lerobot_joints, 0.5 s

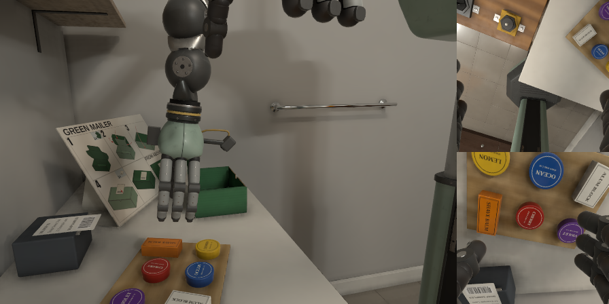R joints 88 34 -119 89 -56 -9 70, 577 -229 158, 15 -3 -99, 26 96 1, 86, tips 0 -55 145, 23 49 146, 0 49 146, -23 49 146. L joints 118 5 -120 82 -70 29 -104, 580 33 407, 2 4 -100, 2 -100 -4, 126, tips 0 76 145, 23 -74 147, 0 -74 147, -23 -74 147. Torso joints 920. Base. Camera 719 242 355, -46 -86 -22, -88 48 -2
{"right_j1.pos": 88.2, "right_j2.pos": 33.9, "right_j3.pos": -119.2, "right_j4.pos": 88.5, "right_j5.pos": -56.2, "right_j6.pos": -8.9, "right_j7.pos": 69.9, "right_grip.pos": 69, "right_thumb_x.pos": 0.0, "right_thumb_y.pos": -55.2, "right_thumb_z.pos": 145.2, "right_index_x.pos": 23.0, "right_index_y.pos": 49.0, "right_index_z.pos": 146.3, "right_middle_x.pos": 0.0, "right_middle_y.pos": 49.0, "right_middle_z.pos": 146.3, "right_ring_x.pos": -23.0, "right_ring_y.pos": 49.0, "right_ring_z.pos": 146.3, "left_j1.pos": 117.9, "left_j2.pos": 5.2, "left_j3.pos": -119.7, "left_j4.pos": 81.6, "left_j5.pos": -69.7, "left_j6.pos": 29.2, "left_j7.pos": -104.4, "left_grip.pos": 100, "left_thumb_x.pos": 0.0, "left_thumb_y.pos": 75.7, "left_thumb_z.pos": 144.9, "left_index_x.pos": 23.0, "left_index_y.pos": -74.1, "left_index_z.pos": 146.5, "left_middle_x.pos": 0.0, "left_middle_y.pos": -74.1, "left_middle_z.pos": 146.5, "left_ring_x.pos": -23.0, "left_ring_y.pos": -74.1, "left_ring_z.pos": 146.5, "t1.pos": 919.9, "forward.pos": 0.0, "left.pos": 0.0, "turn_left.pos": 0.0}

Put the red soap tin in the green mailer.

{"right_j1.pos": 81.2, "right_j2.pos": 29.8, "right_j3.pos": -121.0, "right_j4.pos": 77.2, "right_j5.pos": -48.7, "right_j6.pos": -10.6, "right_j7.pos": 64.4, "right_grip.pos": 65, "right_thumb_x.pos": 0.0, "right_thumb_y.pos": -49.9, "right_thumb_z.pos": 144.5, "right_index_x.pos": 23.0, "right_index_y.pos": 49.3, "right_index_z.pos": 146.4, "right_middle_x.pos": 0.0, "right_middle_y.pos": 49.3, "right_middle_z.pos": 146.4, "right_ring_x.pos": -23.0, "right_ring_y.pos": 49.3, "right_ring_z.pos": 146.4, "left_j1.pos": 117.1, "left_j2.pos": 5.3, "left_j3.pos": -119.9, "left_j4.pos": 81.9, "left_j5.pos": -69.1, "left_j6.pos": 28.3, "left_j7.pos": -104.0, "left_grip.pos": 100, "left_thumb_x.pos": 0.0, "left_thumb_y.pos": 75.8, "left_thumb_z.pos": 144.9, "left_index_x.pos": 23.0, "left_index_y.pos": -74.1, "left_index_z.pos": 146.5, "left_middle_x.pos": 0.0, "left_middle_y.pos": -74.1, "left_middle_z.pos": 146.5, "left_ring_x.pos": -23.0, "left_ring_y.pos": -74.1, "left_ring_z.pos": 146.5, "t1.pos": 928.9, "forward.pos": -0.2, "left.pos": -0.1, "turn_left.pos": 0.0}
